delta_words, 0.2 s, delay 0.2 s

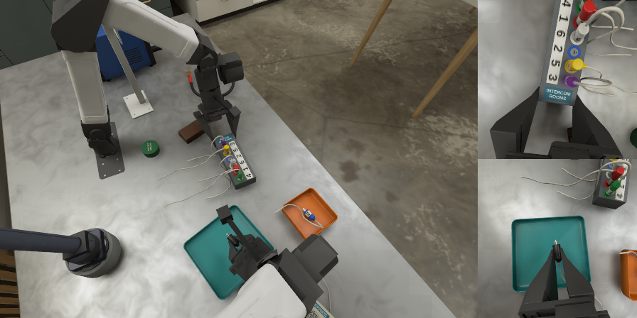R -17 551 131, -29 86 43, 69 -13 71, 13. L -48 577 424, 14 92 -35, -92 -1 -40, 60. Camera 606, -1 85 53, 100 1 0

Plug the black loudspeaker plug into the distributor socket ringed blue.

R left 8 up 41 away 22 tipnear 1 ccw 7 tipright 10 close 10 L tipaway 0 close 10
